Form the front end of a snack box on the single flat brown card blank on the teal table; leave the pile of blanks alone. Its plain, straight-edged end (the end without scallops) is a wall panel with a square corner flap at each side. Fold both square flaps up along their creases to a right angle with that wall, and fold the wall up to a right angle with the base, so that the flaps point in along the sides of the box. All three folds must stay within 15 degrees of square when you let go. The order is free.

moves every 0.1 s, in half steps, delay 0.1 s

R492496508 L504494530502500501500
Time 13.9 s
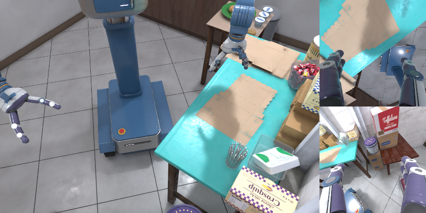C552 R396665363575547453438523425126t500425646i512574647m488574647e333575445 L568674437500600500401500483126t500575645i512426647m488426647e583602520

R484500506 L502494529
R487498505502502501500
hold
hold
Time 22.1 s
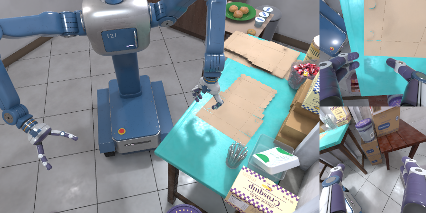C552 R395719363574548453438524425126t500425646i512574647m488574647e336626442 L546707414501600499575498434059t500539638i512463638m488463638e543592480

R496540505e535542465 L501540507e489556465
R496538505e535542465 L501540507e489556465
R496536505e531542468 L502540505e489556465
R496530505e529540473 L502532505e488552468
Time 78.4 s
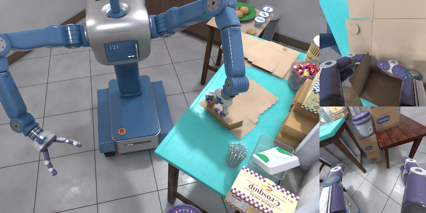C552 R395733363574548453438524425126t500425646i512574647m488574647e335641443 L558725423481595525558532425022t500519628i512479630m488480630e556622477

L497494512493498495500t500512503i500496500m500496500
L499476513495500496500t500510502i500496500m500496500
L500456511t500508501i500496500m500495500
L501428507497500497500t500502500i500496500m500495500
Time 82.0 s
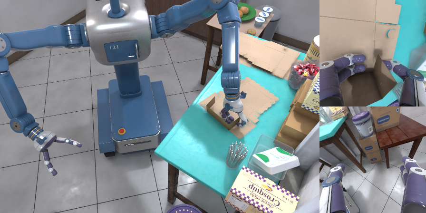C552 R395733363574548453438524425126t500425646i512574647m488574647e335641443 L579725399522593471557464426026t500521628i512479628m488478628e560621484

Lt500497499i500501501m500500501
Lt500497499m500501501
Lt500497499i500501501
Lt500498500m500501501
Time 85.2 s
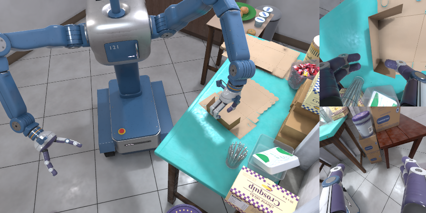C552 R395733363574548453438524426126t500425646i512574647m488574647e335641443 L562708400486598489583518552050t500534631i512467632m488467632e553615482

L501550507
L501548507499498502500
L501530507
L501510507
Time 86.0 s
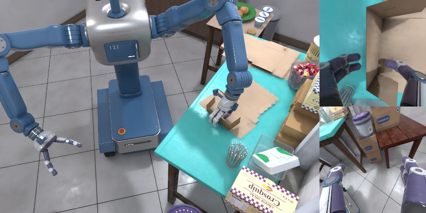C552 R395733363574548453438524426126t500425646i512574647m488574647e335641443 L561720401483598487578521559050t500534631i512467632m488467632e556620479

L507524514492498509500t500495499i500505499m500505499
L509514515490500513500t500499500i500501500m500501500
L509504515490500513500t500498499i500503499m500503499
L507502514490500513500t500495500i500506499m500506499
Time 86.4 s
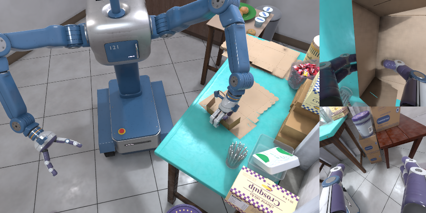C552 R395733363574548453438524425126t500425646i512574647m488574647e335641443 L563724402477596482576529558043t500530630i512470631m488470631e561624482

L506502516491500516500
L506502516490500518500t500496501i500505500m500505500
L504502515491500516500i500505500m500505500
L503504512490500513500t500499501
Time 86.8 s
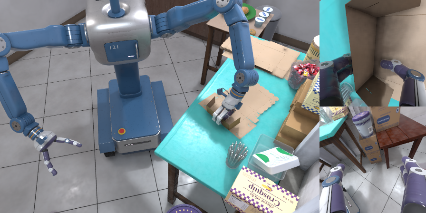C552 R395733363574548453438524425126t500425646i512574647m488574647e335641443 L564723403469592476573539556031t500523629i512475631m488475631e566627488

L502504512493500510500t500503500i500501499m500501499
Lt500502500i500501499m500501499
Lt500500499i500502498m500502498
Li500503499m500503499
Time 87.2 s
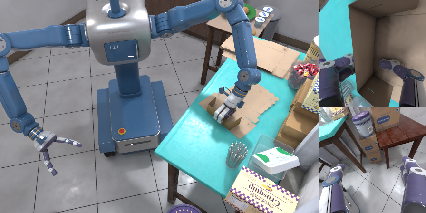C552 R395733363574548453438524425126t500425646i512574647m488574647e335641443 L565723403465589472571545554027t500522628i512478630m488478630e569630491

Lt500497500i500505499m500505499
hold
Lt500498501
hold
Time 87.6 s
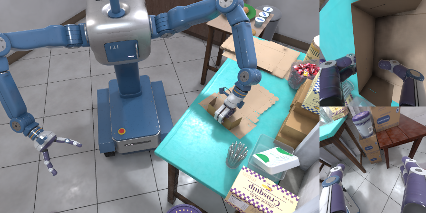C552 R395733363574548453438524425126t500425646i512574647m488574647e335641443 L565723403464589472571545554021t500519627i512481629m488481629e569630492

L497492507t500502501i500500501m500500501
L493478506t500506502i500496501m500495501
L492458503t500508502i500492501m500492501
L491438505i500494501m500494501
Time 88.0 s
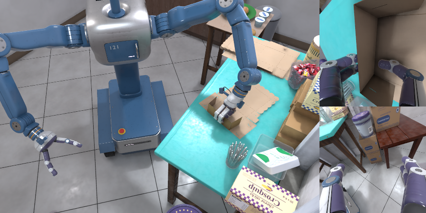C552 R395733363574548453438524426126t500425646i512574647m488574647e335641443 L564722403464589472571546554023t500521628i512481630m488481630e569629492

L493422510502498495500t500511504i500484508m500485508
L494412513507498488500t500505503i500492507m500492507
L494412519511498481500t500508504i500487508m500487508
L492414523514498473500t500514511i500485509m500485509
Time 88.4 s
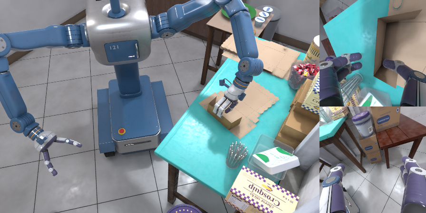C552 R395733363574548453438524425126t500425646i512574647m488574647e335641443 L563707403468591473572542555047t500531632i512467637m488467637e565622495

L492422527517498470500t500525512i500473508m500473508
L492434527518498469500t500534510i500467505m500467505
L492450523517498470500
L490464518514500473500t500514501i500488500m500488500
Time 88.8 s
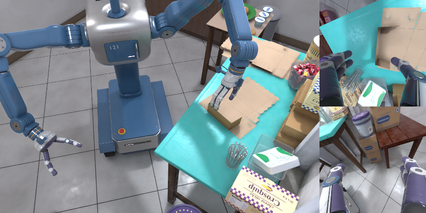C552 R395733363574548453438524426126t500425646i512574647m488574647e335641443 L562691407488598483578520559101t500557645i512439647m488439647e554610497

L492476514511500479500t500508499i500496500m500496500
L494486513508498486500i500499500
hold
L501498507501500498500
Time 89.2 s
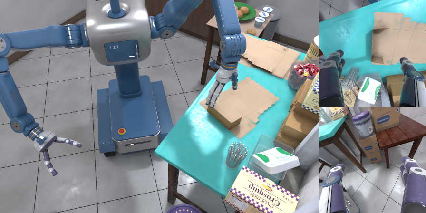C552 R395733363574548453438524426126t500425646i512574647m488574647e335641443 L560686409504600492579502561126t500574646i512426647m488426647e544603495

hold
L500498504
hold
hold
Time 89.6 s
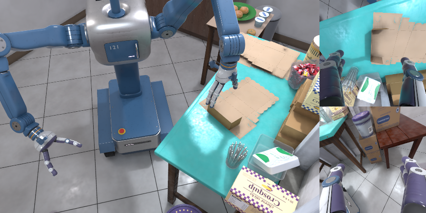C552 R395733363574548453438524426126t500425646i512574647m488574647e335641443 L560686409505600492579501561126t500576645i512426647m488426647e544603495

hold
hold
hold
hold
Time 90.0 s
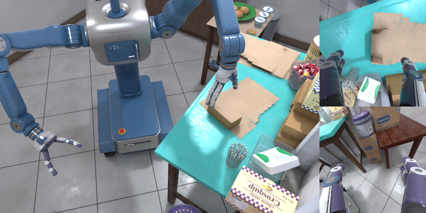C552 R395733363574548453438524426126t500425646i512574647m488574647e335641443 L560686409505600492579501561126t500576645i512426647m488426647e544603495

hold
hold
hold
hold
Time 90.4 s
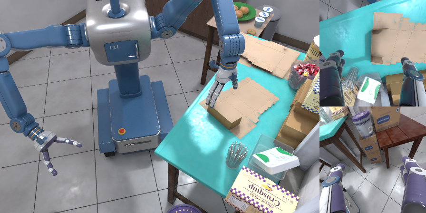C552 R395733363574548453438524426126t500425646i512574647m488574647e335641443 L560686409505600492579501561126t500576645i512426647m488426647e544603495

done
